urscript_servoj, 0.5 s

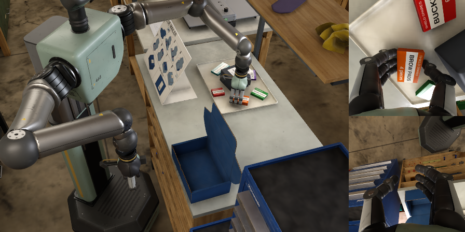R joints 121 61 -122 132 -77 8 32, 398 -293 181, 0 1 -100, -58 82 1, 37, tips 0 -28 145, 23 26 146, 0 26 147, -23 27 147. L joints 94 51 -123 72 -60 13 31, 571 451 24, 1 -4 -100, -14 99 -4, 52, tips 0 42 145, 23 -28 147, 0 -29 147, -23 -29 147. Torso joints 809. Base. Camera 831 -856 1225, -30 63 -72, 91 42 -1
servoj([2.1204, 1.0700, -2.1346, 2.2980, -1.3429, 0.1454, 0.5582]) # right
rq_move(181) # right
set_thumb([0.000, -0.028, 0.145]) # right
set_index([0.023, 0.026, 0.146]) # right
set_middle([0.000, 0.026, 0.147]) # right
set_ring([-0.023, 0.027, 0.147]) # right
servoj([1.6325, 0.8913, -2.1545, 1.2485, -1.0438, 0.2348, 0.5439]) # left
rq_move(149) # left
set_thumb([0.000, 0.042, 0.145]) # left
set_index([0.023, -0.028, 0.147]) # left
set_middle([0.000, -0.029, 0.147]) # left
set_ring([-0.023, -0.029, 0.147]) # left
set_torso([0.809])
set_base([0.000, 0.000, 0.0000])

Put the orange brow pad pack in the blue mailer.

set_index([0.023, 0.027, 0.146]) # right
set_middle([0.000, 0.027, 0.147]) # right
servoj([1.7260, 0.9272, -2.1314, 1.3044, -1.1447, 0.2380, 0.5391]) # left
rq_move(187) # left
set_thumb([0.000, 0.013, 0.139]) # left
set_index([0.023, -0.015, 0.144]) # left
set_middle([0.000, -0.013, 0.143]) # left
set_ring([-0.023, -0.014, 0.143]) # left
set_base([0.000, 0.000, -0.0003])
